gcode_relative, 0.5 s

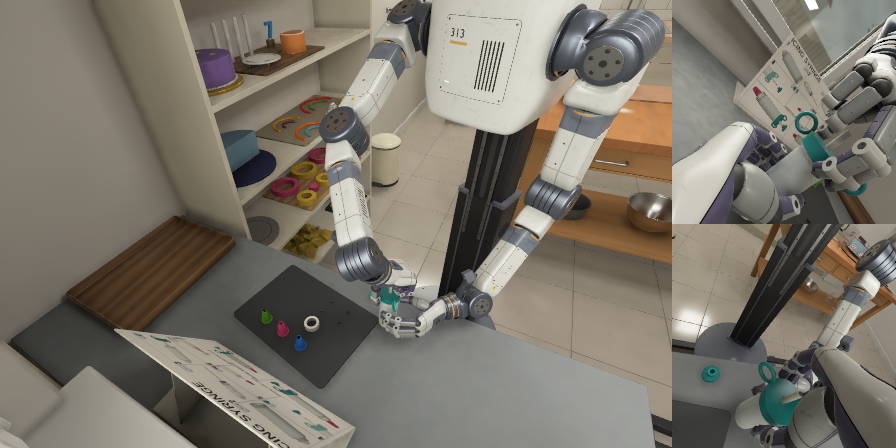R 437 64 137, 1 -3 -100, -99 12 -2, 61, tips 15 9 125, 24 85 125, 7 85 125, -10 41 66, -21 39 60. L 438 64 80, 47 -88 0, -88 -47 -3, 36, tips 16 -20 124, 21 -71 125, 4 -71 125, -12 -72 121, -28 -69 109. Camera 840 399 787, -47 -61 -64, -76 65 -6

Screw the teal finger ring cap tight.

T1 G91 G1 X-1.6 Y2.1 Z3.2 A0.5 B0.1 C0.0 S51.0
T1 M100 (thumb) 0.0 4.8 0.0
T1 M100 (index) 0.0 -5.9 0.0
T1 M100 (middle) 0.0 -5.6 0.0
T2 G91 G1 X0.0 Y0.0 Z0.0 A0.0 B0.0 C0.0 S21.6
